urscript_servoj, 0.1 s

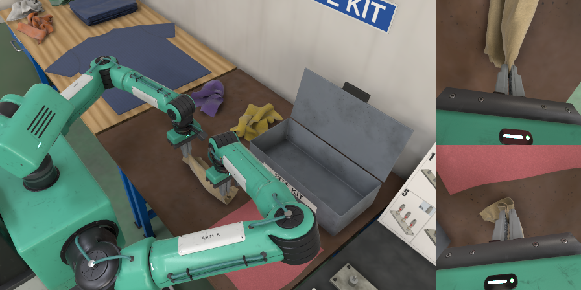R joints 108 35 -109 115 -80 76 -13, 501 -120 62, -1 0 -100, -100 1 1, 5. L joints 89 34 -87 114 89 -93 -10, 503 94 64, 1 0 -100, -100 1 -1, 4. Torso joints 504. Base. Camera 49 -682 1012, 43 56 -71, 78 -62 -2
servoj([1.8785, 0.6121, -1.9097, 2.0062, -1.3950, 1.3281, -0.2283]) # right
rq_move(244) # right
servoj([1.5467, 0.5862, -1.5117, 1.9883, 1.5554, -1.6186, -0.1820]) # left
rq_move(246) # left
set_torso([0.504])
set_base([0.000, 0.000, 0.0000])

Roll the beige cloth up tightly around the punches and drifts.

servoj([1.8709, 0.6134, -1.9143, 2.0121, -1.4063, 1.3215, -0.2218]) # right
rq_move(239) # right
servoj([1.5377, 0.5871, -1.5165, 1.9931, 1.5453, -1.6138, -0.1784]) # left
rq_move(255) # left
set_base([0.000, 0.000, 0.0001])
